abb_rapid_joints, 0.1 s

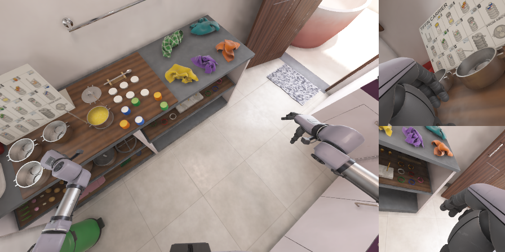R joints -31 78 117 38 -38 46, 431 -477 219, 0 0 -100, 100 0 0, 96, tips 15 -12 123, 26 105 124, 5 106 125, -16 106 122, -40 102 103. L joints -19 39 84 -30 -55 99, 360 656 101, 16 37 -91, -37 -83 -41, 32, tips 15 -23 125, 23 -70 125, 5 -70 125, -13 -71 121, -33 -71 109. Torso joints 569. Base. Camera 216 -2 856, 36 -1 -93, -3 -100 0
T_ROB_R: MoveAbsJ [-30.5,78.0,117.0,37.5,-37.9,45.9], vmax, fine, tool0;
T_ROB_R: g_MoveTo 96.0;
T_ROB_R: Set_thumb [15.0,-12.0,123.1];
T_ROB_R: Set_index [25.9,105.4,124.4];
T_ROB_R: Set_middle [5.0,106.3,125.3];
T_ROB_R: Set_ring [-16.1,106.2,121.7];
T_ROB_R: Set_little [-39.7,102.0,103.2];
T_ROB_L: MoveAbsJ [-18.5,38.8,83.6,-29.6,-55.4,99.2], vmax, fine, tool0;
T_ROB_L: g_MoveTo 31.9;
T_ROB_L: Set_thumb [15.0,-23.3,124.6];
T_ROB_L: Set_index [22.6,-70.3,125.3];
T_ROB_L: Set_middle [5.0,-70.1,125.1];
T_ROB_L: Set_ring [-12.9,-70.7,121.4];
T_ROB_L: Set_little [-33.1,-71.3,109.5];
Set_torso [568.8];
Set_base [0.0,0.0,0.0];

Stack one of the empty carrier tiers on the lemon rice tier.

T_ROB_R: MoveAbsJ [-30.6,78.0,117.0,37.3,-38.0,46.1], vmax, fine, tool0;
T_ROB_L: MoveAbsJ [-25.5,46.5,81.5,-24.5,-49.7,106.2], vmax, fine, tool0;
T_ROB_L: g_MoveTo 31.8;
T_ROB_L: Set_thumb [14.9,-23.4,124.6];
T_ROB_L: Set_index [22.7,-70.9,125.3];
T_ROB_L: Set_middle [5.0,-71.0,125.8];
T_ROB_L: Set_ring [-13.2,-70.7,121.4];
T_ROB_L: Set_little [-33.5,-71.4,109.5];
Set_base [0.0,0.2,0.0];
